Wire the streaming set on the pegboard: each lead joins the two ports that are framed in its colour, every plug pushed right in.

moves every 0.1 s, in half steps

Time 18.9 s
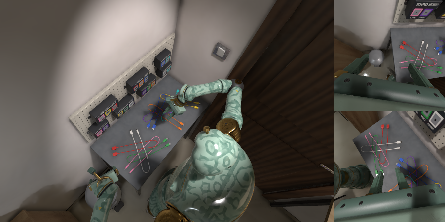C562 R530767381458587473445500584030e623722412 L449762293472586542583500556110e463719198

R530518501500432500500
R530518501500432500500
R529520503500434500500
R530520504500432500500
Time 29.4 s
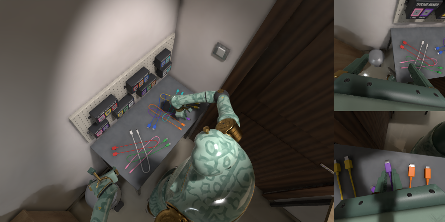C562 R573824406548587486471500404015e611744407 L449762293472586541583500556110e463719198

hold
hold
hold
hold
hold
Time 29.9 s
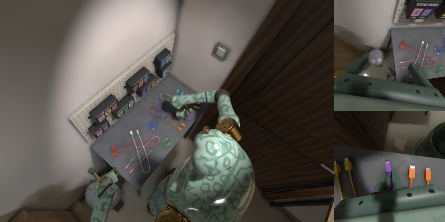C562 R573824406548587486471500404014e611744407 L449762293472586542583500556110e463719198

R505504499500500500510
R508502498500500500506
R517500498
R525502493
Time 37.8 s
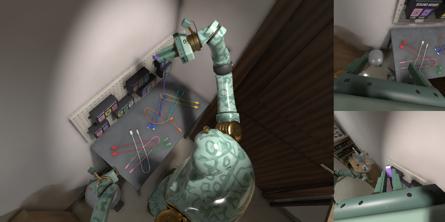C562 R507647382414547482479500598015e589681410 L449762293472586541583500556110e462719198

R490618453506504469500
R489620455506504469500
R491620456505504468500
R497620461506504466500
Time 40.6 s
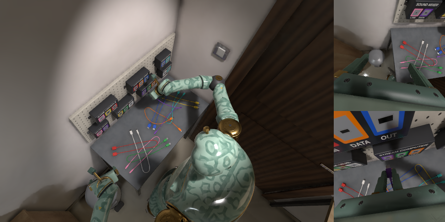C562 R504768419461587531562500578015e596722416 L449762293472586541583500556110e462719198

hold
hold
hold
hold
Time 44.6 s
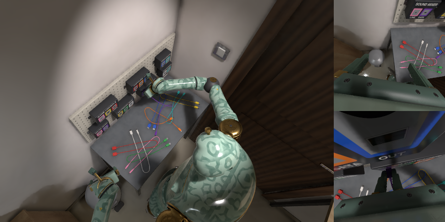C562 R496775425461587530562500578015e589725414 L449761293471586542583500556110e462719198

R490500510
R497500505502500501510
R499500502502500501507
hold
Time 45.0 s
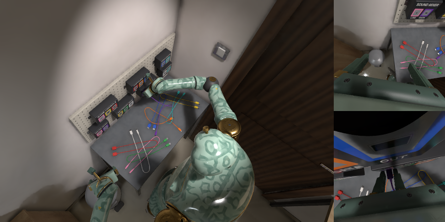C562 R495775426461587531562500578022e589725415 L448762293472586541583500556110e463719198

R506498494
R511496493
R507498495
hold
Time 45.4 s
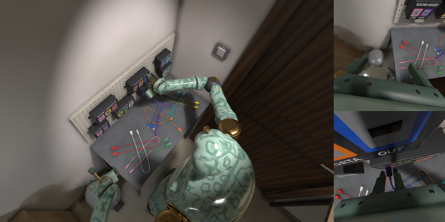C562 R497775425461587531562500578022e590725415 L449762293472586541583500556110e462719198

hold
R501500498500500500478
hold
hold
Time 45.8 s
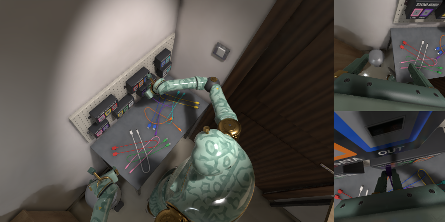C562 R497775425461586531562500578015e590725415 L449762293472586541583500556110e463719198

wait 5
R503498499
hold
hold
R499498502
R496498502
R494500506
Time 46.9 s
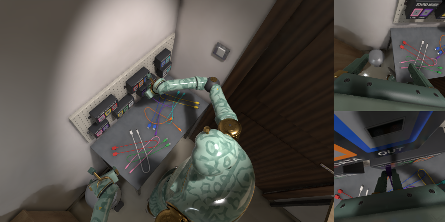C562 R497775425461587531562500578015e590725415 L449762293472586542583500556110e462719198

R491500508
R490500510
R487500514
R487502514
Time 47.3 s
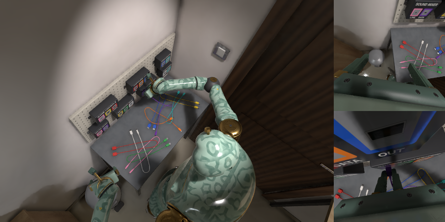C562 R497775425462587530562500578015e589725414 L449761293471586542583500556110e462719198

hold
hold
R493500508
R498500503502500504511
R499498502
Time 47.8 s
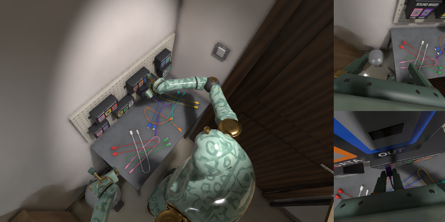C562 R497775425461587531563500578026e590725415 L449762293472586541583500556110e463719198

hold
hold
R504496498
R511480493
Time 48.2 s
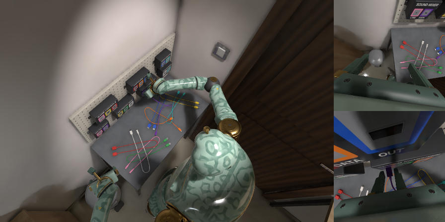C562 R497775425461586531562500578026e590725415 L449762293472586541583500556110e462719198

R523460481500498500500
R544456461501492498500
R561464443501482498500
R565480429500462500500
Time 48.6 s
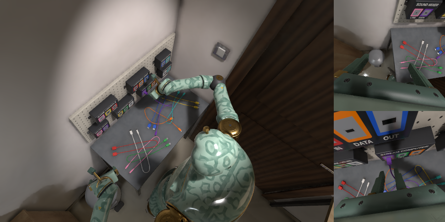C562 R506767417459586529557499582026e599721416 L449762293472586542583500556110e463719198

R560496421498442499507
R550512422498432499500
R541522429498432499500
R535528432498432499500
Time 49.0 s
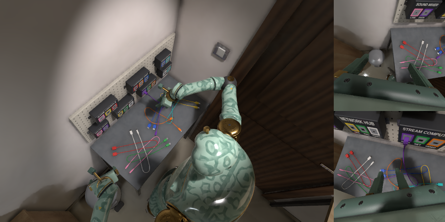C562 R517768401451587507514500599033e614720414 L449762293472586542583500556110e463719198

R531532435500430500500
R529536438500432500500
R527540442498432499500
R525542445498432499500e497506501
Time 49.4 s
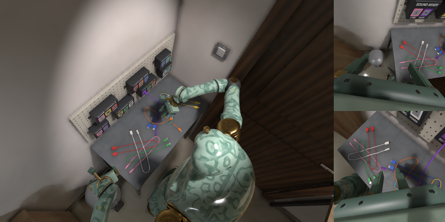C562 R523776387454587482463500593033e618722413 L449762293472586541583500556110e463719198

R522542446500432500500
R521544448500432500500
R523548449500432500500
R522552450500432500500
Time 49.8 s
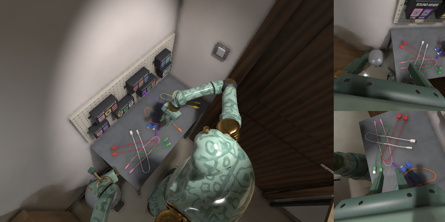C562 R528786375469587461422500563033e614726413 L449762293472586541583500556110e462719198

R521554452500432500500
R518560453500432500500
R517568454500432500500
R508580463500436500500
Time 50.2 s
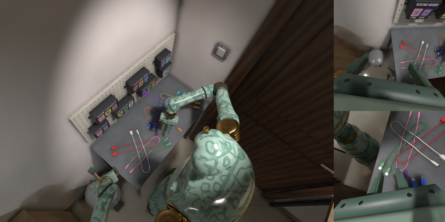C562 R532800365493587451401501515033e603735412 L449762293472586541583500556110e462719198

R492586477500446500500
R463566511502468501500
R434532545502490501500
R429512554
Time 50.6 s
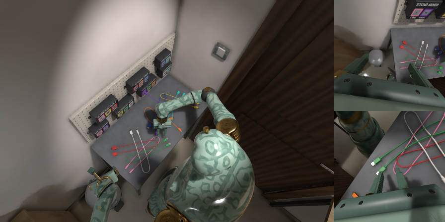C562 R525814367507586450401501488033e588743408 L449762293472586541583500556110e462719198

R441506546
R467502529
hold
R499498502
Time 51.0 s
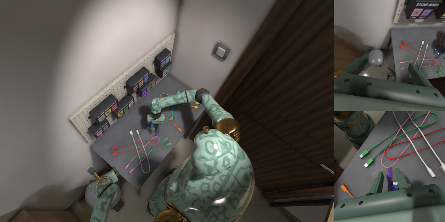C562 R517815373507586450401501489033e581744407 L449762293472586541583500556110e462719198

hold
R500500500500500500496
R500512496
R501524494
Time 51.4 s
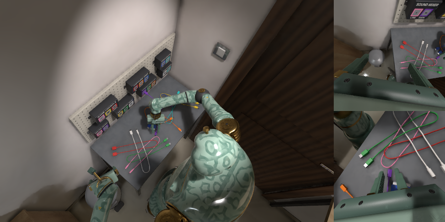C562 R517816373506587450401501489029e581745406 L449762293472586541583500556110e462719198

R503528495
R501528498
R500524500
R500520500
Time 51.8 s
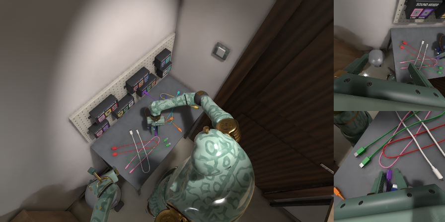C562 R517822372507587450401501489029e580748404 L449762293472586541583500556110e462719198

R502512501
R501506498
hold
R500502500
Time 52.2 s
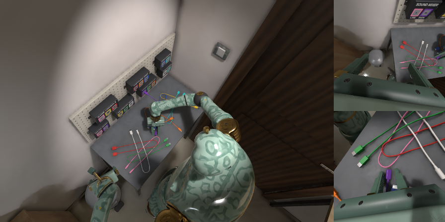C562 R517824372506587450401501489028e580749404 L449762293472586541583500556110e462719198

R500502500500500500471
hold
hold
hold
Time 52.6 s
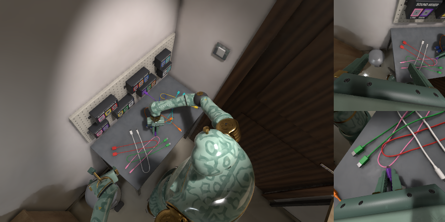C562 R517824372506587450401501489013e580749404 L449762293472586541583500556110e462719198

hold
hold
hold
hold
R516466488e518476517
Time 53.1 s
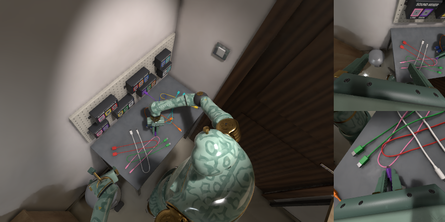C562 R517824372506587450401501489013e580749404 L449762293472586541583500556110e462719198

R533434475
R558446455
R577468439
R561448447498506499500
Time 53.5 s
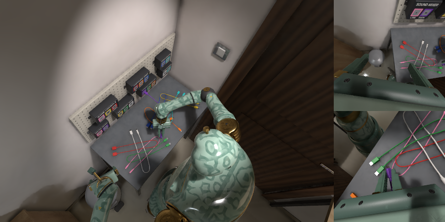C562 R526814365506587451401500489013e591743409 L449762293472586542583500556110e462719198

R527412465498516499500
R495394474498536499500
R474390478498554499500
R460398481500562500500
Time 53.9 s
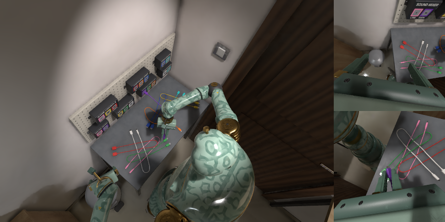C562 R528793357493587451401500515013e597734413 L449762293472586542583500556110e462719198

R452410483500566500500
R445422484498566499500
R442432485497566501500
R436442486499564502500
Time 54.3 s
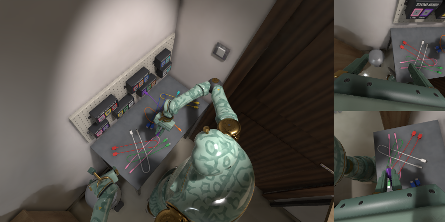C562 R516775354470587461421500561013e594727415 L449762293472586541583500556110e462719198

R433448489500566500500
R430454489500566500500
R427462490500566500500
R424470491500566500500
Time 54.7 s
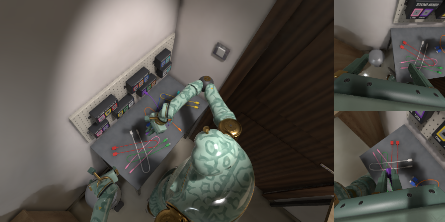C562 R501765352455587479459500591013e577722413 L449762293472586541583500556110e462719198

R422476491501568503500
R418484494496568507500
R415494495494568510500
R414504496491566511500
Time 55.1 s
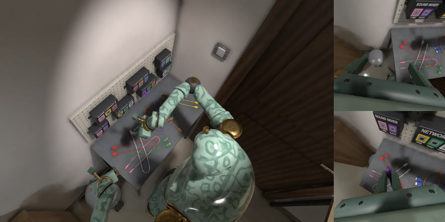C562 R482762350447585503509502600013e557717404 L449762293471586541583500556110e462719198

R411512497490564513500
R408522502487564514500
R410530508488558512500
R424532516488542512500
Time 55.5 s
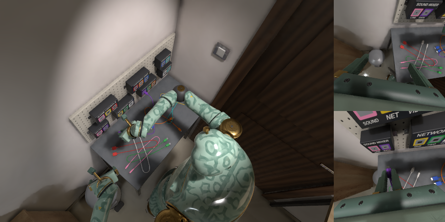C562 R465765350445581520548511587013e541720391 L449762293472586541583500556110e462719198

R442530520490526513500
R469518514493512508500
R492508507
hold
